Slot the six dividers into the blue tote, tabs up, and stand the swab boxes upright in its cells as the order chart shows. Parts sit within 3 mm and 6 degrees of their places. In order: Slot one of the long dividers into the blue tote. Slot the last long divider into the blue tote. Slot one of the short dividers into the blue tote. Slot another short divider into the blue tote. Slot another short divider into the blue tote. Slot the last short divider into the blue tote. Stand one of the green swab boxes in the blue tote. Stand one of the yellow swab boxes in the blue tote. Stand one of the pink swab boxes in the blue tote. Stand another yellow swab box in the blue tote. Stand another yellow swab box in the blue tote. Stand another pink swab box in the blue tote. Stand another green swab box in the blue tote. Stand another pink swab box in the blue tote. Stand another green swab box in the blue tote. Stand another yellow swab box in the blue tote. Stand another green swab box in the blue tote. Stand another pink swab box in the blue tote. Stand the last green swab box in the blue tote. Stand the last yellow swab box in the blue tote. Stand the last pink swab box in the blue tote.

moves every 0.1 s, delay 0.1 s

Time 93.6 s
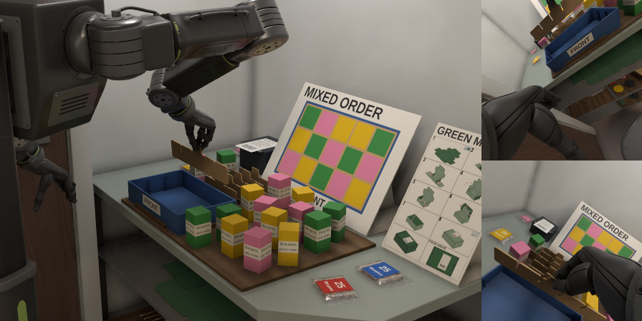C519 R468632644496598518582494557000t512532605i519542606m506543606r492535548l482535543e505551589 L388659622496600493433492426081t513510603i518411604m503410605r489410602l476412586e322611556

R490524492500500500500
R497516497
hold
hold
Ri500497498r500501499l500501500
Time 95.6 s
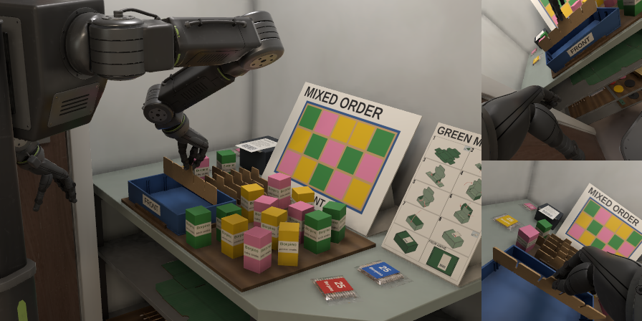C519 R466642643489599513584502554000t513533605i520542606m506543606r492536547l482535543e504558590 L388659622496600493433492426081t513510603i518411604m503410605r489410602l476412586e322612556

R500500498
R499501500499500499500
R498502501498500498500
R498502501
hold
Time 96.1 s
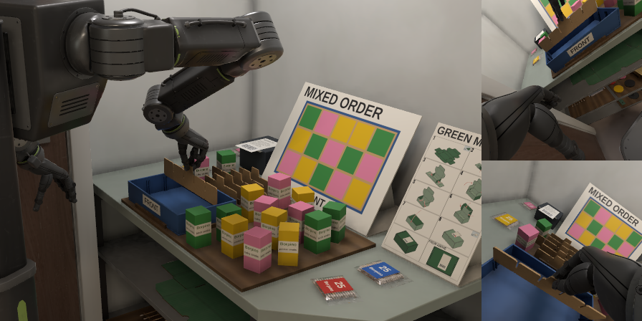C519 R466643643490599511584502554000t513533605i520543606m506544606r492536547l482535543e503558591 L388659622496600493433492426081t513510603i518411604m503410605r489410602l476412586e322612556

hold
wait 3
R500499499500501500500e498498502
Re498498502
hold
R499500499
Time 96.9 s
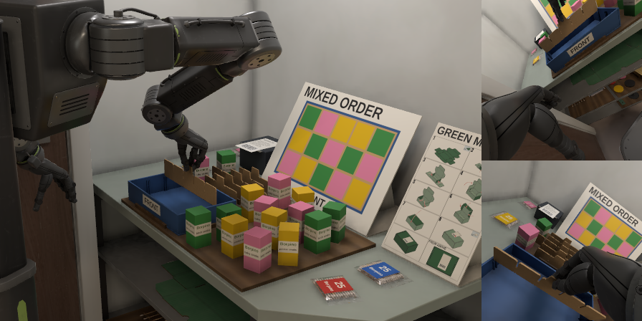C519 R466643643491599511585502553000t513533605i520543606m506544606r492536547l482535543e503558591 L388659622496600493433492426081t513510603i518411604m503410605r489410602l476412586e322611556

R499501499
R499502499
R500503499
R500503499
R500503499
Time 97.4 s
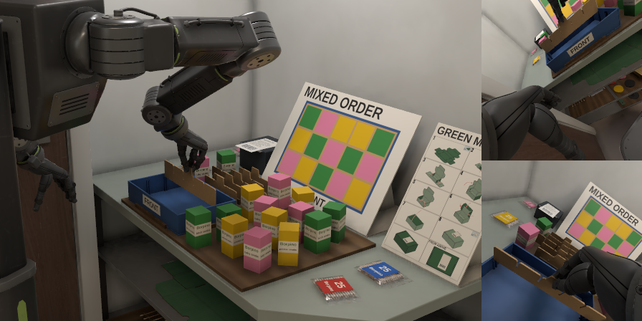C519 R466644643491599511585502553000t513533605i520543606m506544606r492536547l482535543e503558591 L388659622496600493433492426081t513510603i518411604m503410605r489410602l476412586e322611556

R499503499
hold
R499501499
hold
hold
